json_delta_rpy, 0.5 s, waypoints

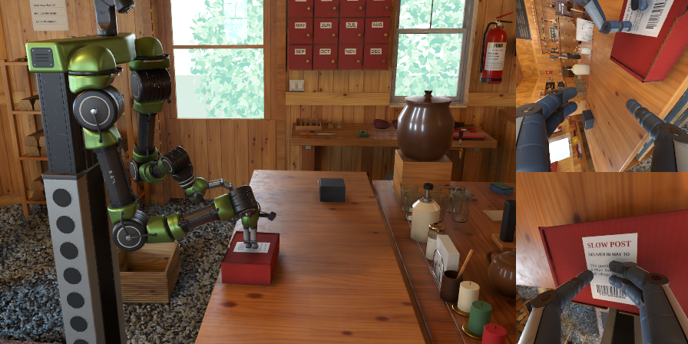R 475 -12 913, 4 30 -95, -2 -95 -30, 21, tips 0 -21 145, 12 18 146, -12 17 147. L 366 115 1001, 88 20 -43, -42 -9 -90, 70, tips 0 44 146, 12 -43 146, -12 -43 146. Base. Camera 692 -1566 1650, -12 95 -30, 99 12 -1

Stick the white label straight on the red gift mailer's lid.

{"right": {"position": {"x": -7.0, "y": -49.8, "z": 5.7}, "rotation": {"roll": 0.3, "pitch": -0.1, "yaw": -0.1}, "grip": 0.25, "thumb": {"thumb_x": 0.0, "thumb_y": -7.5, "thumb_z": 0.0}, "index": {"index_x": 0.0, "index_y": 10.0, "index_z": 0.3}, "middle": {"middle_x": 0.0, "middle_y": 11.4, "middle_z": -0.6}}, "left": {"position": {"x": 0.1, "y": 3.4, "z": 0.7}, "rotation": {"roll": 0.2, "pitch": -0.4, "yaw": 0.6}, "thumb": {"thumb_x": 0.0, "thumb_y": 0.3, "thumb_z": 0.0}, "index": {"index_x": 0.0, "index_y": 0.2, "index_z": 0.4}, "middle": {"middle_x": 0.0, "middle_y": 0.5, "middle_z": 0.7}}, "base": {"forward": 0.1, "left": -0.1, "turn_left": 0.0}}
